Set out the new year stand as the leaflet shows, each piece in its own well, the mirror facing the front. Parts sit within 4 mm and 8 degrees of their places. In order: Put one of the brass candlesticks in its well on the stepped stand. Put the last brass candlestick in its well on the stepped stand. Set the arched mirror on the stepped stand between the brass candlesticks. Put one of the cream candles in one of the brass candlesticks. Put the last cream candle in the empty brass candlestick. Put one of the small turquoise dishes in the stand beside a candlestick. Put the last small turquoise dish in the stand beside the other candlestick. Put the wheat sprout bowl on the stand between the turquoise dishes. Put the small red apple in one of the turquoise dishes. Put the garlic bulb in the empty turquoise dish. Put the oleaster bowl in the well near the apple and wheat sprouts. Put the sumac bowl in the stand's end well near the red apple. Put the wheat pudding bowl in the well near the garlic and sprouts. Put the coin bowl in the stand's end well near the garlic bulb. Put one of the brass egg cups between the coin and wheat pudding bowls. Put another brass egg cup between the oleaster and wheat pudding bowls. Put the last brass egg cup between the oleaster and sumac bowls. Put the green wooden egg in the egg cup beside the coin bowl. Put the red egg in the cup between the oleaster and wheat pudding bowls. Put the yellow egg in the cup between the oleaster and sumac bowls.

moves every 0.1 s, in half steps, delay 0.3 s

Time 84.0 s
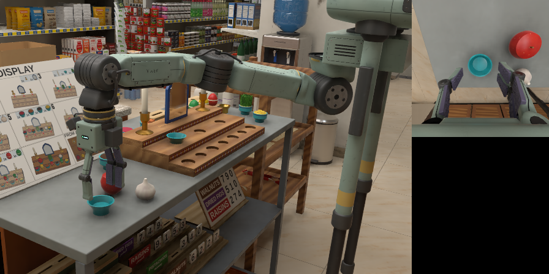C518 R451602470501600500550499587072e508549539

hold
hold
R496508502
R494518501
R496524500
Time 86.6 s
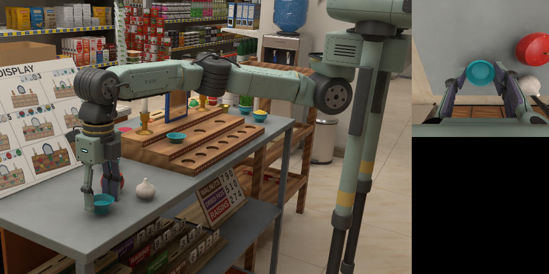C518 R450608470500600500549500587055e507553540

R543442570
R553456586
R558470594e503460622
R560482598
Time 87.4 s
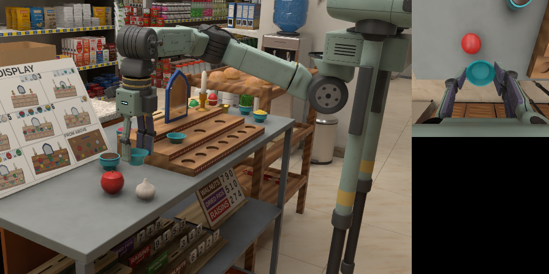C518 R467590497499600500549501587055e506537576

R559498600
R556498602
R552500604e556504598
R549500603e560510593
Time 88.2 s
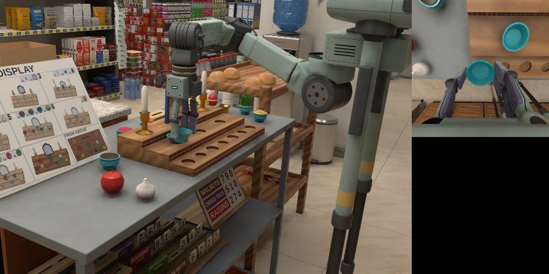C518 R491589540499600500549501587055e525533621

R540498607e592520572
R537500609e599522567
R536500611e602528559
R534500612
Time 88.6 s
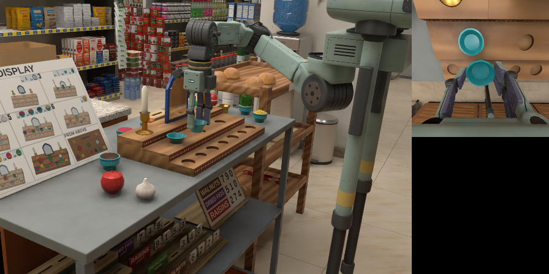C518 R500589563499600500549501587055e542537639

R534500612
R533500610e612500528
R532502613e615496520
R531504611e605506513
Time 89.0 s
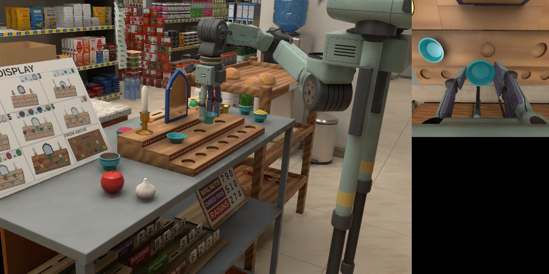C518 R507589586500600500549500587055e564542652

R530508605e598498503
R526512589e582492497
R519514566
R510520537
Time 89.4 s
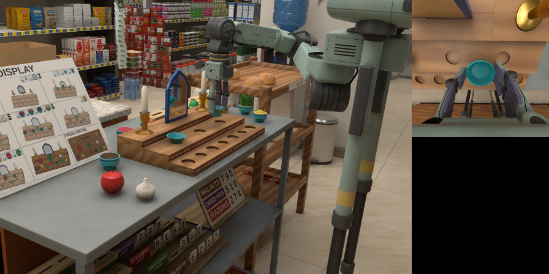C518 R514590609500600499549500587055e587544657

R504524514
R501518502
R499510498
hold
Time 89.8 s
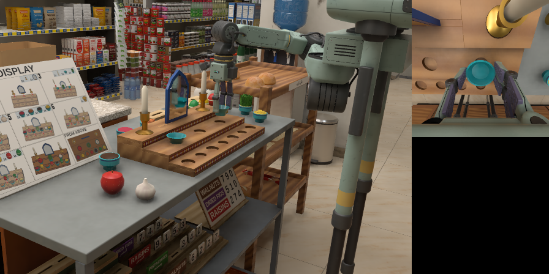C518 R518594621500600500549500587055e600545657

hold
hold
R498510501
R498522501
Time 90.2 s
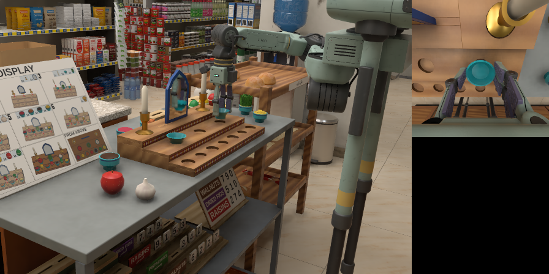C518 R518596621500600500549500587055e600546657

R498522501
R500516500
R500512500
R500508500
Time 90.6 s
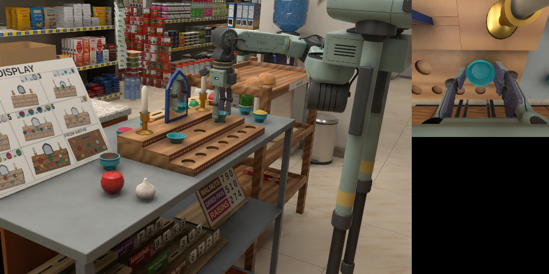C518 R517599621501600500549500587055e600547657

hold
hold
R500500500500500500515
hold
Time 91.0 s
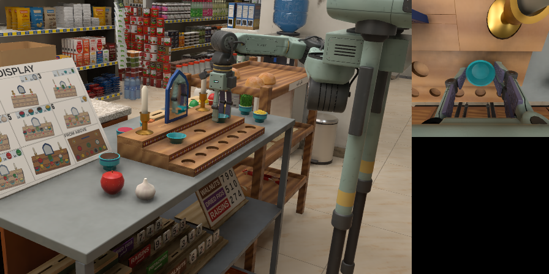C518 R518601621501600500549500587055e600548657

hold
hold
hold
hold
hold
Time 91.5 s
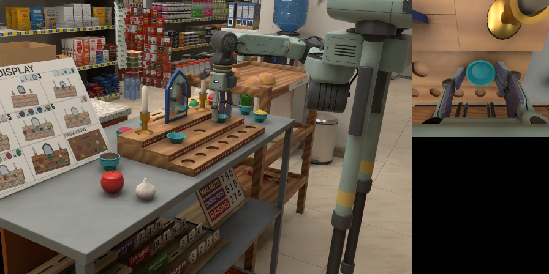C518 R518601621501600500549500587067e600548657

R500490500
R501474502
R504454514
R510440526
R519438546
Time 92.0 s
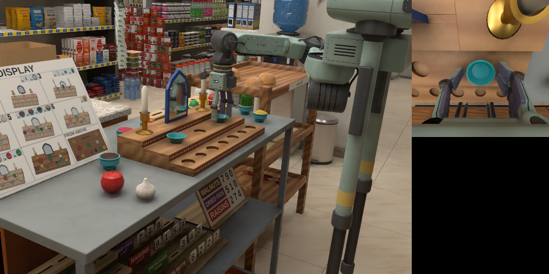C518 R518600621501600500549500587071e600548657

R527444564e553462482
R533460582e560470481
R537474595500500500500e555492486
R539488601e552508489
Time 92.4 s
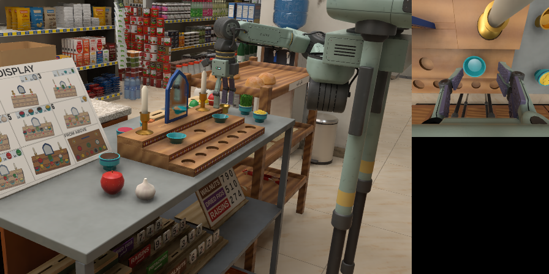C518 R520589627500600500549500587071e603544656

R539496601e551488481
R541500600e544486482
R541502600e534500489
R539508601
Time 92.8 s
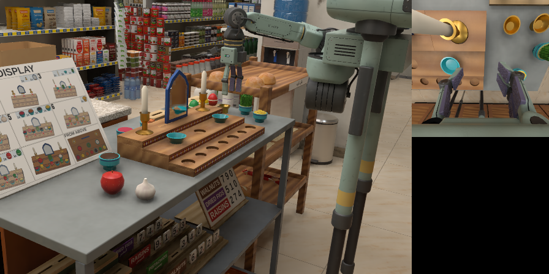C518 R527583646500600499549501587071e615541653

R539510599
R540512598
R540512596503500501500
R531516578
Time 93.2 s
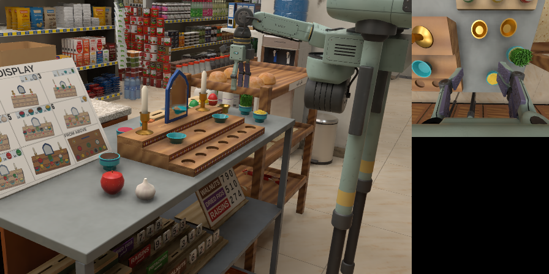C518 R536583667500600499549501587071e623540650

R523520560
R510524531
R502526510
R500518500
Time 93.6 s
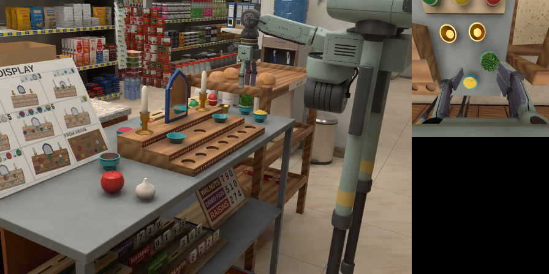C518 R544586686500600499549501587071e625544650

R499510498
R497504499500500500500
hold
R500500500
